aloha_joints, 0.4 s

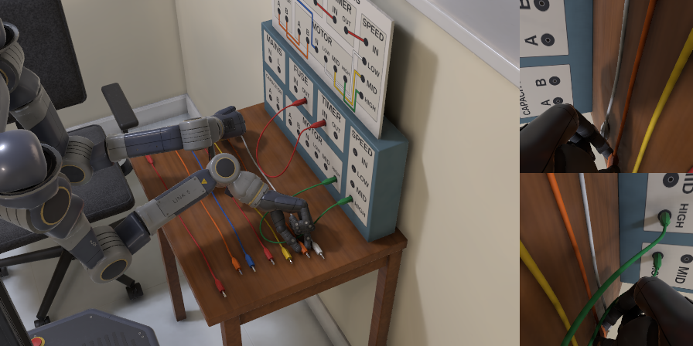R joints -38 26 27 76 -63 -68 1, 568 -224 12, 0 -77 -64, 100 0 0, 0, tips 15 38 125, 15 60 127, 6 44 72, -10 40 63, -21 39 57. L joints -17 23 -7 77 -52 -77 6, 561 210 12, 2 77 -64, -100 2 0, 0, tips 15 -35 124, 16 -58 126, 7 -44 72, -10 -40 64, -21 -39 58. Torso joints 527. Base. Camera 137 -1064 1120, 27 67 -69, 91 -41 -3
[-0.292, 0.404, -0.128, 1.350, -0.909, -1.344, 0.112, 0.00, 0.015, -0.035, 0.124, 0.016, -0.058, 0.126, 0.007, -0.044, 0.072, -0.010, -0.040, 0.064, -0.021, -0.039, 0.058, -0.669, 0.452, 0.471, 1.327, -1.099, -1.184, 0.013, 0.00, 0.015, 0.038, 0.125, 0.015, 0.060, 0.127, 0.006, 0.044, 0.072, -0.010, 0.040, 0.063, -0.021, 0.039, 0.057, 0.527, 0.000, 0.000, 0.000]

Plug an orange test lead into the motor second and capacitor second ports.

[-0.293, 0.408, -0.126, 1.370, -0.901, -1.362, 0.090, 0.00, 0.017, -0.050, 0.119, 0.018, -0.042, 0.120, 0.007, -0.044, 0.068, -0.010, -0.040, 0.060, -0.020, -0.040, 0.054, -0.671, 0.457, 0.471, 1.346, -1.090, -1.201, -0.010, 0.00, 0.016, 0.055, 0.119, 0.018, 0.041, 0.119, 0.006, 0.044, 0.067, -0.010, 0.040, 0.059, -0.020, 0.040, 0.054, 0.527, 0.000, 0.000, 0.000]
